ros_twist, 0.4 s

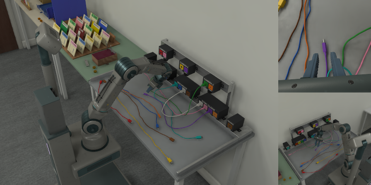R 527 110 59, -20 46 -87, 92 39 -1, 25. Base. Camera -366 -1210 1279, 41 67 -62, 84 -54 -2

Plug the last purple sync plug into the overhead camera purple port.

twist: {linear: {x: -0.013, y: 0.035, z: -0.053}, angular: {x: 0.00, y: 0.00, z: 0.09}}
gripper: {position: 0.025}
cmd_vel: {linear: {x: 0.000, y: 0.000}, angular: {z: 0.000}}
